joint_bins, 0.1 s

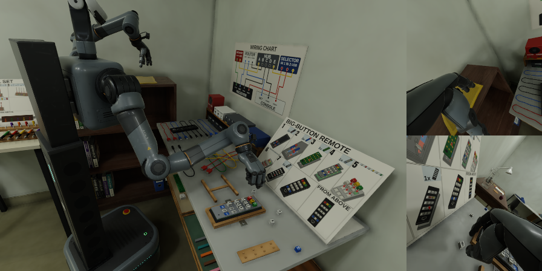R joints -3 30 18 98 -12 -103 86, 373 -627 52, 0 -8 -100, -31 -95 7, 9, tips 16 28 124, 25 64 125, 6 44 75, -13 40 66. L joints 97 92 -56 122 -92 107 -98, 429 216 410, 0 0 -100, -82 -57 0, 96, tips 17 13 122, 29 -106 123, 6 -107 125, -18 -107 121. Torso joints 626. Camera -233 -870 555, 67 59 -44, 68 -73 6

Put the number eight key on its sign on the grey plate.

128 126 127 124 126 130 132 25 128 128 128 128 128 128 128 128 128 128 128 128 128 128 128 128 128 128 128 255 128 128 128 128 128 128 128 128 128 128 128 128 128
